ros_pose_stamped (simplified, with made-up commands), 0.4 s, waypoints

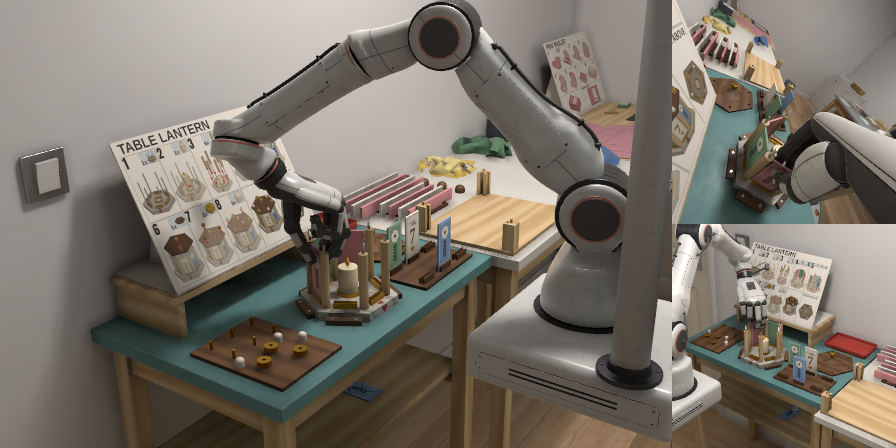R 575 66 119, -3 -5 -100, -51 -86 6, 5, tips 21 53 176, 33 78 178, 7 79 178, -14 59 83, -31 55 79. Base. Camera -338 1160 720, 58 -73 -35, -79 -61 -3
pose: {position: {x: 0.5753, y: 0.0657, z: 0.1193}, orientation: {x: 0.964, y: -0.264, z: -0.011, w: 0.027}}
gripper: {position: 0.0046}
thumb: {thumb_x: 0.0206, thumb_y: 0.0526, thumb_z: 0.1762}
index: {index_x: 0.0326, index_y: 0.0784, index_z: 0.1782}
middle: {middle_x: 0.0070, middle_y: 0.0786, middle_z: 0.1781}
ring: {ring_x: -0.0137, ring_y: 0.0586, ring_z: 0.0825}
little: {little_x: -0.0306, little_y: 0.0547, little_z: 0.0789}
base: {forward: 0.0000, left: 0.0000, turn_left: 0.000}

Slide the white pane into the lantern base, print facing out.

pose: {position: {x: 0.5740, y: 0.0584, z: 0.1804}, orientation: {x: 0.960, y: -0.278, z: -0.011, w: 0.027}}
gripper: {position: 0.0279}
thumb: {thumb_x: 0.0216, thumb_y: 0.0416, thumb_z: 0.1772}
index: {index_x: 0.0337, index_y: 0.0906, index_z: 0.1781}
middle: {middle_x: 0.0092, middle_y: 0.0908, middle_z: 0.1781}
ring: {ring_x: -0.0141, ring_y: 0.0576, ring_z: 0.0894}
little: {little_x: -0.0306, little_y: 0.0557, little_z: 0.0839}
